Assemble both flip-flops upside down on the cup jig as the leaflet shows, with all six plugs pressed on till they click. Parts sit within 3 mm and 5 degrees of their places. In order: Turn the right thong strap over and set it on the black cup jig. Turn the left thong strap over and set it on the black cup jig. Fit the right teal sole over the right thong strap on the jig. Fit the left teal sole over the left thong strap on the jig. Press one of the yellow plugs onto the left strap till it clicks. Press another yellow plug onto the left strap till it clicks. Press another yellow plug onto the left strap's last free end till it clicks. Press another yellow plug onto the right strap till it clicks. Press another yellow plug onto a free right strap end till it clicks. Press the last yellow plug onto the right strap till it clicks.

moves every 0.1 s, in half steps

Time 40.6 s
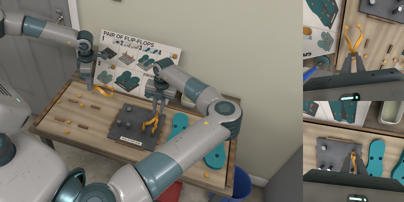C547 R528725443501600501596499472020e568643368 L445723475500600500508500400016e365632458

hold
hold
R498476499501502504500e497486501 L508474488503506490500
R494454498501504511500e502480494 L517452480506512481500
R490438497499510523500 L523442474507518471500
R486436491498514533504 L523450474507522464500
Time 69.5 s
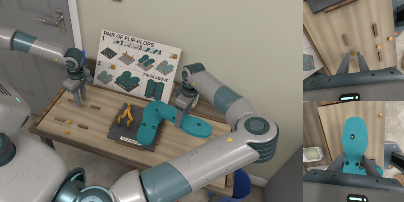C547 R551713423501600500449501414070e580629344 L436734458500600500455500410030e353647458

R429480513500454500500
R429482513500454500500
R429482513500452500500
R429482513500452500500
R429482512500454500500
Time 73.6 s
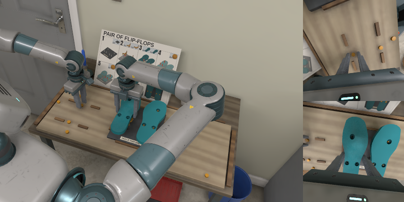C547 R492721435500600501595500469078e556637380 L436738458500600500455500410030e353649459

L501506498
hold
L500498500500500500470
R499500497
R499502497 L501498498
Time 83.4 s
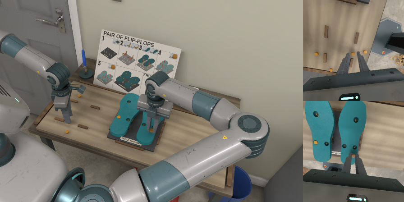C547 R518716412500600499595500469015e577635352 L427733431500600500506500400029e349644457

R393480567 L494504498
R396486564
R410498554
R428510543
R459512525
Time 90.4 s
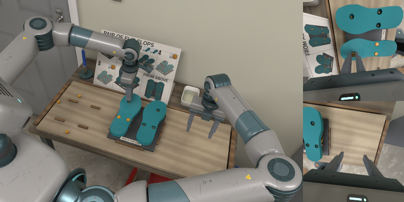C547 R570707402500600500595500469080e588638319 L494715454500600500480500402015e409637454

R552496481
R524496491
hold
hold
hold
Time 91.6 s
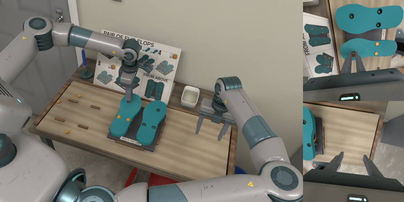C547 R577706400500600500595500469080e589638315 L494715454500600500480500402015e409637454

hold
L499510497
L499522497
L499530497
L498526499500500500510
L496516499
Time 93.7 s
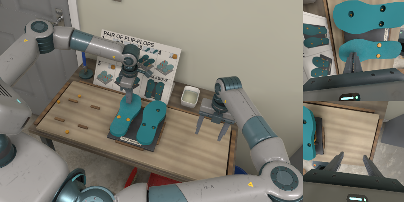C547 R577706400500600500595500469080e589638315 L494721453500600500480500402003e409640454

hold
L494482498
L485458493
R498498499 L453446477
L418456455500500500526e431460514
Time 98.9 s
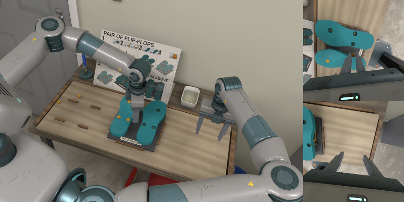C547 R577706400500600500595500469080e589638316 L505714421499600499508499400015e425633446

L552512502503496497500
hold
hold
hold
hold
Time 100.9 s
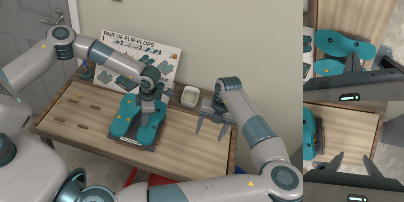C547 R577706400500600500595500469080e589638316 L513720421500600500510500400004e432638443

L498518499
L498514499
hold
hold
hold
L496484501500498500500
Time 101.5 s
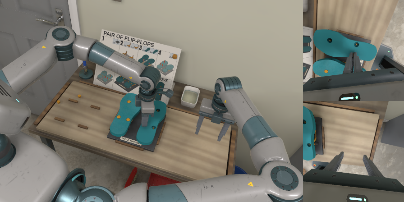C547 R577706400500600500595500469080e589638316 L513721421500600500510500400004e432638443

L487460507500494500500
L457446524500488500500
L423450545500482500525
L397476562500480500500
L388500570498480499500e393492548
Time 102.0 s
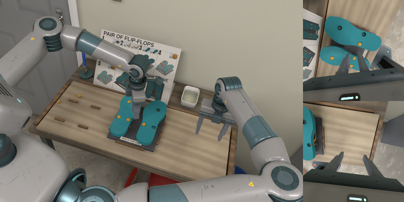C547 R577706400500600500595500469080e589638316 L500713429500600500520500402029e421633448

L386518571498480499500
L388524570500480500500
L388526570500482500500
L386526569499482502500
L386526569499482502500
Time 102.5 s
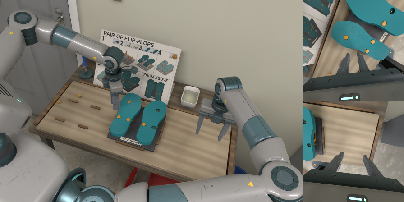C547 R577706400500600500595500469080e589638315 L476719445500600500534500406029e395634457

L386526571499482502500
L386526569500482500500e391514512
L386526571500482500500
L386524569502482501500
L386526569502482501500
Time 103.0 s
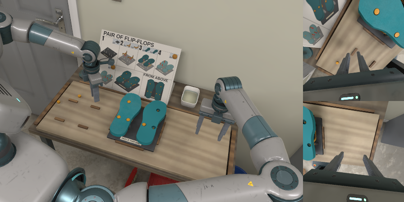C547 R577706400500600500595500469080e589638315 L451725460500600500547500412029e370638460

L388528570499480502500
L391532569499478502500
L407538557499482502500e430522491
L428540543502488501500
L459528525502494501500
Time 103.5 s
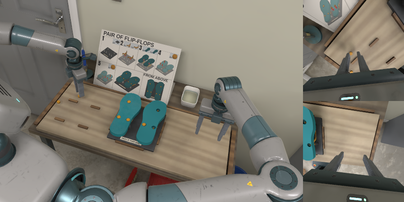C547 R577706400500600500595500469080e589639315 L431733473500600500558500418029e351643458

L480514511
L495502503
hold
hold
hold
hold
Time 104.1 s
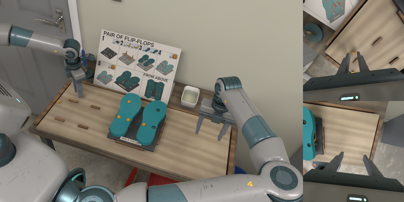C547 R577706400500600500595500469080e589639315 L430734474500600500558500419029e349644457

L497508501
L499520504
L499526504
L499524502
L498514499
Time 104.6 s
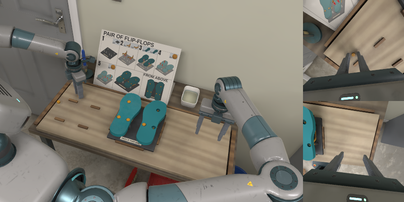C547 R577706400500600500595500469080e589639315 L430738474500600500558500419029e350646458

hold
hold
L498500499501500498471
hold
hold
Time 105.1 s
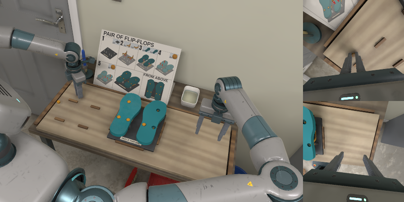C547 R577706400500600500595500469080e589639315 L430739474500600500558500419015e350646458

hold
L499494497
L499474497
L503448497
L524422491
L548412481
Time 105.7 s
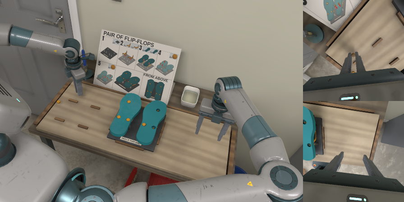C547 R577706400500600500595500469080e589639315 L431732474501600500558500419015e349643457

L580422472e573456508
L601440466e600462510
L615460460e617472509
L620476458
L622482458
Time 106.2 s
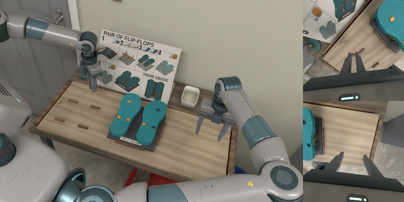C547 R577706400500600500595500469080e589638315 L452720467500600500558500419015e369635459

L622484458
L622484456
L622486456
L622486456
L622486458e627498470
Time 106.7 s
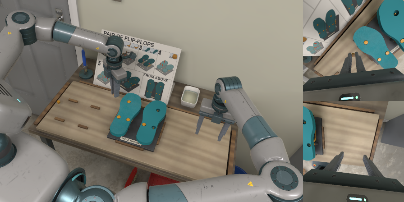C547 R577706400500600500595500469080e589638315 L480717458500600500558500419015e396635457

L622486458
L622484458
L620484458
L620484458
L620488458
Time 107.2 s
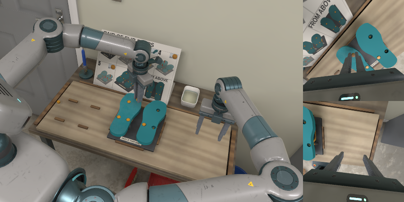C547 R577706400500600500595500469080e589638315 L507714450500600500558500419015e422635448

L617492459
L601504464
L578514472
L545514485
L519506493
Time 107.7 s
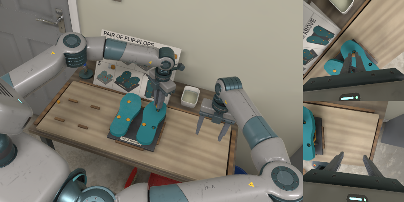C547 R577706400500600500595500469080e589638316 L528715443500600500558500419015e443640435

hold
hold
hold
L498512499
L497524501
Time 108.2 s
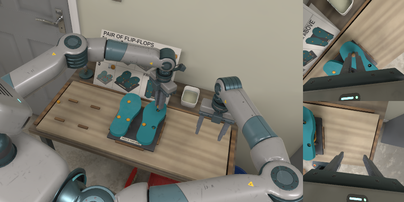C547 R577706400500600500595500469080e589638316 L529716443500600500558500419015e443640435

L496532501
L496526501500500500510
L496516499500500500509
hold
hold
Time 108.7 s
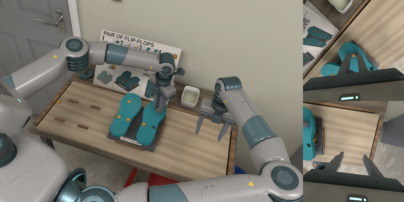C547 R577706400500600500595500469080e589638316 L529721443500600500558500419024e444643435

L496496499
L496490499
L496484499500500500483
L496484499
hold
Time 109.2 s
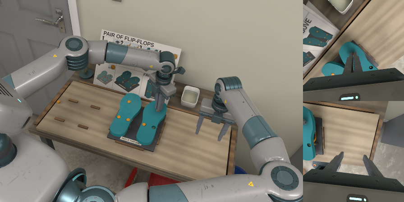C547 R577706400500600500595500469080e589638316 L529719443500600500558500419004e444642435

L496502499
L498512499
L498518499
L499518497
L497512497
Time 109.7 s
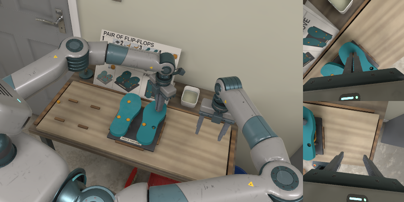C547 R577706400500600500595500469080e589638316 L529721443500600500558500419004e444643435

hold
hold
L494484498500504500500
L488460498500510500500
L463444503500522500500
L432446508500534500525
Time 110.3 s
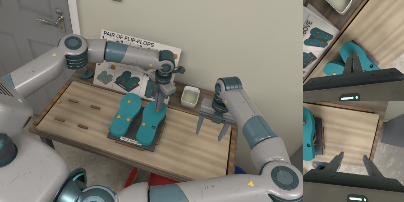C547 R577707400500600500595500469080e589638316 L527717443500600500554500416004e442640436

L405466515500542500500
L390488516498544499500
L381504518497544501500
L373514519497544501500
L369518518499544502500e383500552
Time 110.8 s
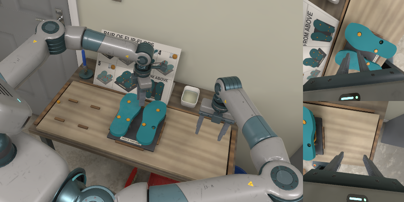C547 R577706400500600500595500469080e589638316 L505714447500600500524500403029e419636450

L366520519499544502500e383502545
L366520519499544502500
L366520519497544501500
L366522519497544501500
L366522521499544502500
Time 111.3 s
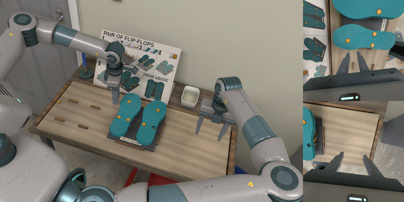C547 R577706400500600500595500469080e589638315 L476718451501600500491500400029e392637458

L366522519499544502500
L366520519499544502500e376514507
L368520520499544502500e376514501
L368518520499542502500e374514494
L368520520499542502500e374518488
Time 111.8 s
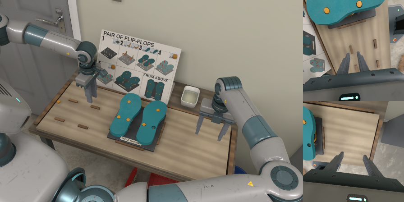C547 R577706400500600500595500469080e589638315 L448723455500600500458501409029e364640459

L368520520499542502500e378518481
L368520520499544502500e378520475
L373520519499544502500e380520469
L382522516499546502500e393520467
L397524514499544502500e408520467
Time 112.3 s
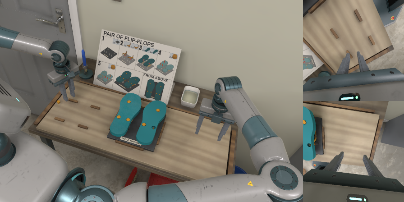C547 R577706400500600500595500469080e589638315 L420728459500600500431500428029e336644453

L415528511499536502500e429520472
L432532508500526500500e449520476
Re499496504 L457524503
L479514502
hold
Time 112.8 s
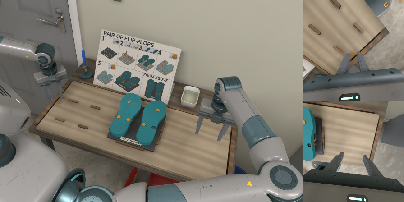C547 R577706400500600500595500469080e589638315 L407733461501600500419500442029e324647448

L498500499499500502500
hold
hold
hold
hold
L500510500
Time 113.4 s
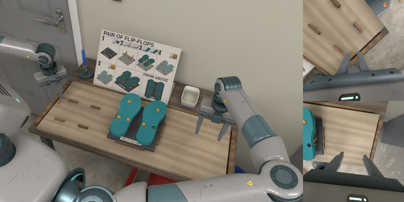C547 R577706400500600500595500469080e589638316 L406734461500600500419500442029e325647448

L500522500
L500528500
L500526500501500498500
L500516500
hold
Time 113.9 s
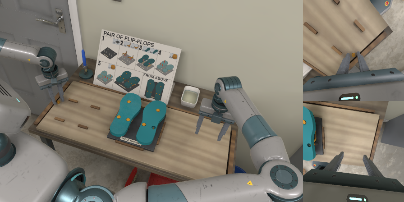C547 R577706400500600500595500469080e589638316 L407739462500600500419500442029e325649449

hold
L498498499500500500471
hold
hold
L499498497
L499494497
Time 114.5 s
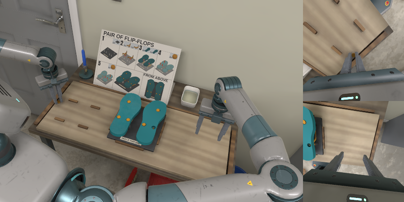C547 R577706400500600500595500469080e589638315 L407739462500600500419500442015e325649449

L503474497
L511450493
L541432483
L574430471
L603444459
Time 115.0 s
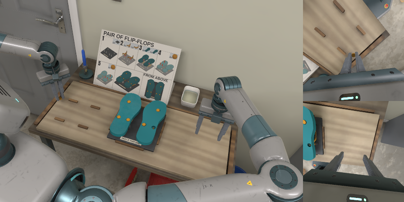C547 R577706400501600500595500469080e589638316 L412729460500600500419500442015e329645450

L618460451
L625474449e629476538
L627480448e637478532
L627480449e635482525
L625480449e635486517
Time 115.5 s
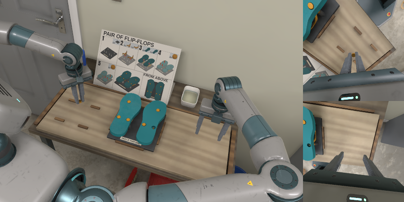C547 R577706400500600500595500469080e589638316 L440723450499600500419500442015e357640458

L625482449e633488510
L625482449e635490502
L625482449e636488494
L625482449e634490487
L625482449e632494480
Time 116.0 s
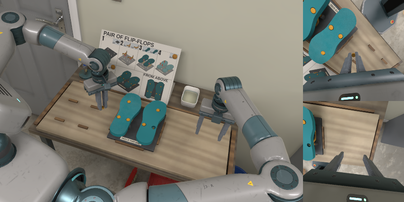C547 R577706400500600500595500469080e589638315 L467719439499600500419499442015e386636459

L625480449
L625480449
L625482449
L625482449
L625482449
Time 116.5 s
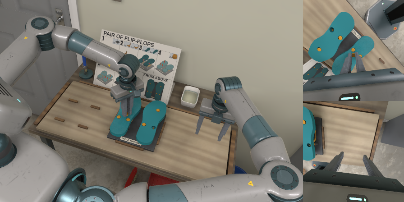C547 R577706400500600500595500469080e589638316 L496715428499600499419499442015e415636452

L624484451
L620488450
L605500457
L582510467
L548512481
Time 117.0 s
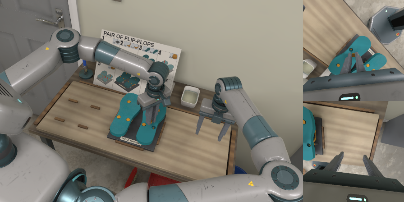C547 R577706400500600500595500469080e589638316 L521714419499600499419499442015e438638439

hold
L503500499
hold
hold
L497512497
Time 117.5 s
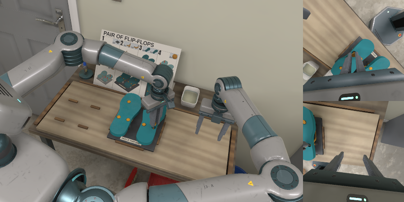C547 R577706400500600500595500469080e589638316 L524715418500600500419500442015e441639437

L495526494
L495532496
L497526497500500500510
L498514499
hold
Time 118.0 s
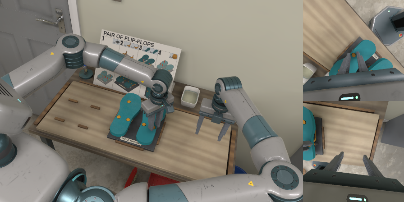C547 R577706400500600500595500469080e589638316 L523721417500600500419500442025e441642437

hold
hold
L496490499
L496484499500500500482
L496484499
hold
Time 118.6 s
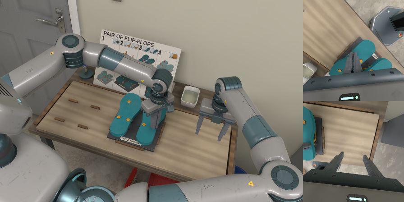C547 R577706400500600500595500469080e589638316 L523719417500600500419500442003e441641437

hold
L498498499
L498504499
L498512499
L496518499
L496518499
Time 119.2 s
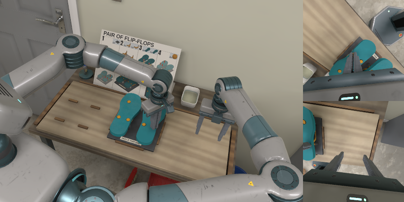C547 R577706400500600500595500469080e589638316 L523721417500600500419500442003e441642437

L496512499
L496512499
L496512499500500500500
hold
hold
L494486498e503490497
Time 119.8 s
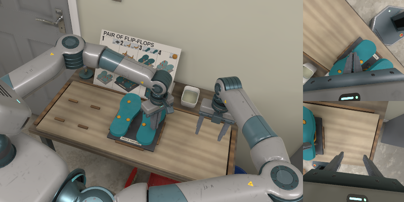C547 R577706400500600500595500469080e589638316 L523721417500600500419500442003e441642437

L487460500e494472500
L462438509
L429430520500500500540
L399446527500500500540
L385464533500500500540
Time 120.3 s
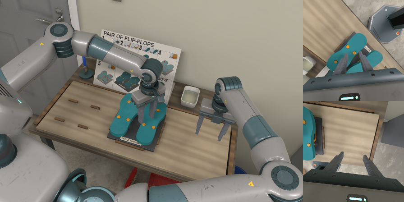C547 R577706400500600500595500469080e589638316 L511710421500600500419501442043e432634442

L378480535500500500536
L375488537
L374490536
L374492536e388490538
L374492534
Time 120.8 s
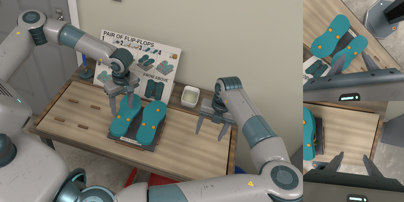C547 R577706400500600500595500469080e589638315 L485708428501600501419501442079e406631453

L374492534
L374492534
L378492535
L392494531
L413496525e417498504
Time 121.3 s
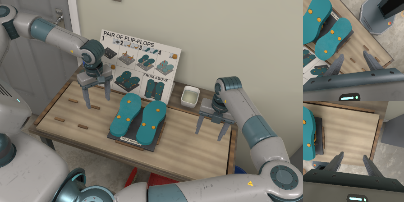C547 R577706400500600500595500469080e589638315 L460706436501600501419501442079e379630458

L445496514e449498501
hold
L492498500
hold
hold
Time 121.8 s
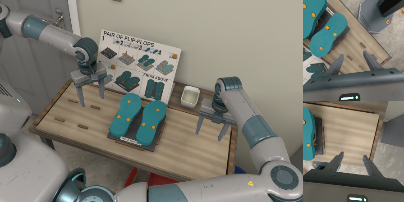C547 R577706400500600500595500469080e589638315 L455706437500600500419500442079e373630458

hold
hold
hold
hold
hold
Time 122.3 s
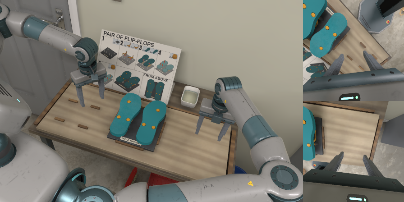C547 R577706400500600500595500469080e589638315 L455706437500600500419500442079e373630458

hold
hold
hold
hold
hold
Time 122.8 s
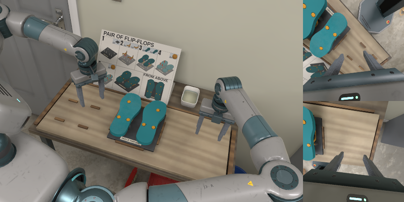C547 R577706400500600500595500469080e589638315 L455706437500600500419500442079e373630458

done
